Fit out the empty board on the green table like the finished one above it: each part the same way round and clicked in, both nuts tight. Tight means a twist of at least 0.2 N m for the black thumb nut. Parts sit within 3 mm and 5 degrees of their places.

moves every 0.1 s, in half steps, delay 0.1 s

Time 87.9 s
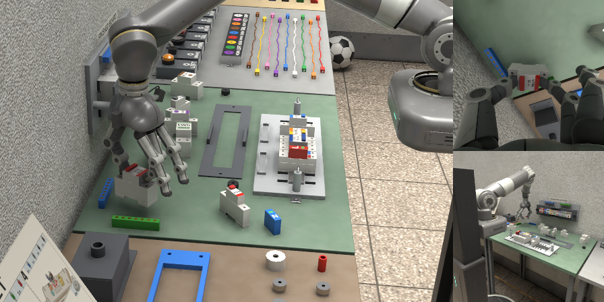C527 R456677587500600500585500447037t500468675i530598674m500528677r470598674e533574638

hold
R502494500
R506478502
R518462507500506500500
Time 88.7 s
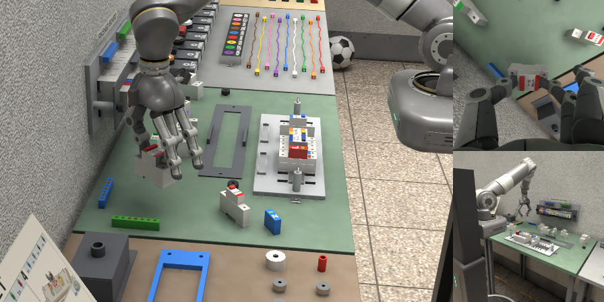C527 R468666591500600500570500428037t500468675i530595677m500528677r470594676e540563644

R581488528500572498500
R577492528500572498500
R573494528498572498500
R571496528498574498500
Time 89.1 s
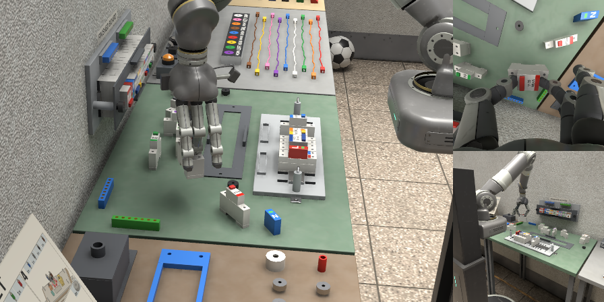C527 R486664598500600500522500402037t500468675i530595677m500528677r470594676e553549650

R569496525500572498500e550458504
R567496523500572498500
R567496523500572498500
R567496525500572500500
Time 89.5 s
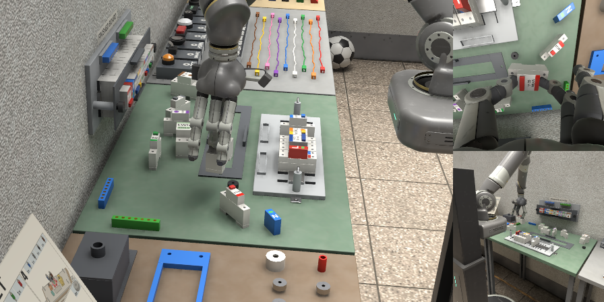C527 R501663603500600499466500406037t500468675i530595677m500528677r470594676e565538651

R567496525500572500500
R569496525498572498500
R571498526498572498500
R573500528500572498500
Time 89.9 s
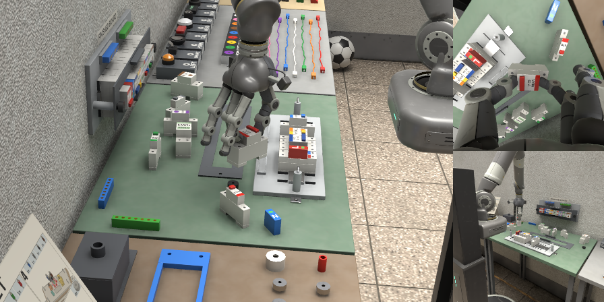C527 R516663609499600499421499439037t500468675i530595677m500528677r470594676e579528646

R579504528500572500500
R585512530500570500500
R588528536500562498500
R582544536500550498500
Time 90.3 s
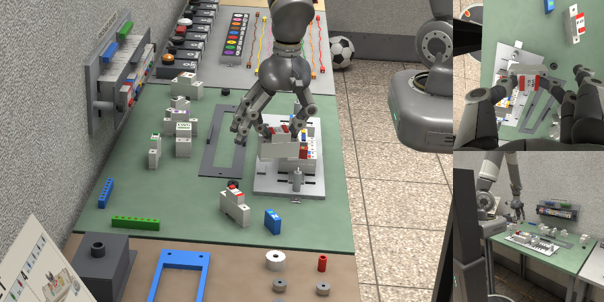C527 R535665615498600499401498489037t500468675i530595677m500528677r470594676e594521637

R551554527500530498500
R521552515
R506536506
R502518502e477508513
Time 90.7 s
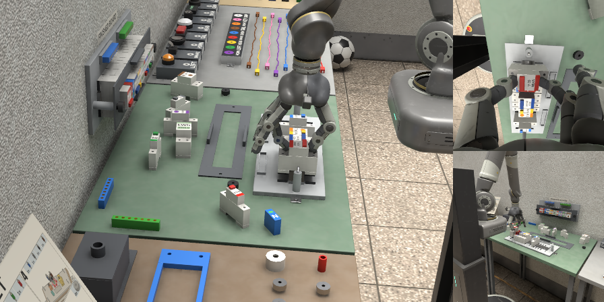C527 R544677621500600499400500509037t500468675i530595677m500528677r470594676e592521638

R502506500e490504507
Re498502502
hold
hold
